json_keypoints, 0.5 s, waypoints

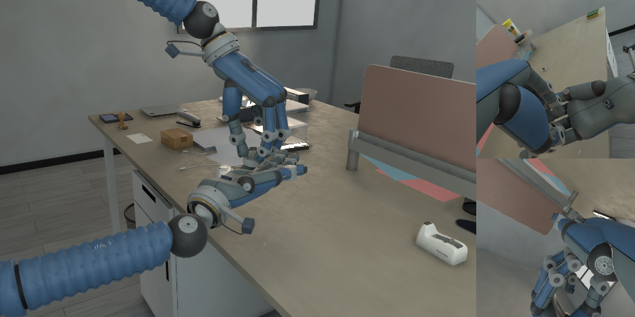R 833 338 350, 16 52 84, 26 79 -55, 45, tips 92 165 119, 46 229 155, 8 245 162, -30 227 161. L 798 344 285, 2 2 -100, -97 23 -2, 22, tips 27 -51 198, 42 -99 200, 11 -99 199, -18 -64 107. Camera 968 -557 625, -21 91 -37, 97 23 2
{"right": {"points": [813.6, 275.5, 249.6, 824.7, 312.3, 367.9, 842.0, 364.2, 332.0], "thumb": [92.2, 165.4, 118.5], "index": [46.5, 228.5, 154.6], "middle": [8.0, 244.9, 162.4], "ring": [-30.3, 227.0, 161.0]}, "left": {"points": [794.9, 342.0, 405.1, 777.1, 349.4, 284.8, 817.9, 339.6, 285.5], "thumb": [27.3, -50.9, 197.7], "index": [42.1, -99.0, 200.0], "middle": [11.3, -98.7, 199.4], "ring": [-18.1, -64.3, 106.5]}}

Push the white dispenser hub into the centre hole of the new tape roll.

{"right": {"points": [813.4, 275.3, 251.6, 825.1, 312.4, 369.7, 842.1, 364.2, 333.7], "thumb": [91.9, 165.2, 118.9], "index": [46.4, 228.6, 154.5], "middle": [8.0, 245.6, 161.8], "ring": [-30.3, 232.3, 152.6]}, "left": {"points": [794.7, 343.1, 402.8, 776.7, 350.7, 282.5, 817.9, 340.8, 283.2], "thumb": [26.6, -50.4, 197.8], "index": [42.1, -99.1, 199.9], "ring": [-18.2, -64.3, 105.8]}}
